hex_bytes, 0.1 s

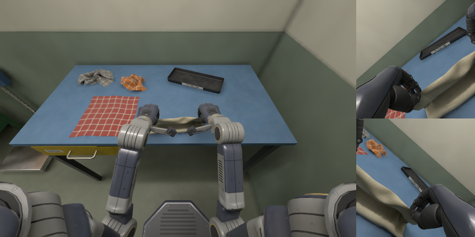R 108 493 385, -5 93 35, -14 -36 92, 0, tips 16 46 122, 21 59 125, 4 56 123, -13 54 122, -28 55 109. L -99 478 368, 2 93 36, -5 36 -93, 0, tips 15 -44 122, 21 -56 125, 4 -53 124, -12 -50 122, -28 -53 110. Base. Head 0 52. Camera 1464, 0 79 61, 100 0 0

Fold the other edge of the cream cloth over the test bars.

8057B38117CB800803FFF80080080080080080080080080080080080080080080080985981A8297FD801FFF800800800800800800800800800800800800800800800800800800800800
